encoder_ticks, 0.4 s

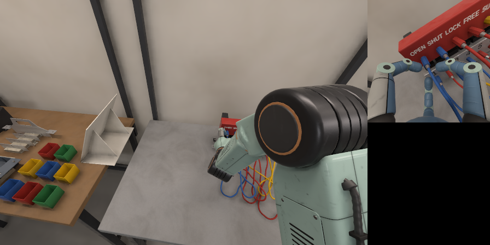R joints -20 31 126 38 -58 132, 584 84 1028, 92 -21 -33, -39 -50 -77, 31, tips 0 -23 133, 21 12 133, -20 11 133. Torso joints 305. Base. Camera 54 222 1565, 74 11 -66, 14 -99 0
1817,2404,3484,2484,1390,3550,31,0,-23,133,21,12,133,-20,11,133,305,0,0,2048

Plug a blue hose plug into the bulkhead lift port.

1762,2350,3582,2528,1344,3566,30,0,-23,133,20,12,133,-20,11,133,305,0,0,2048
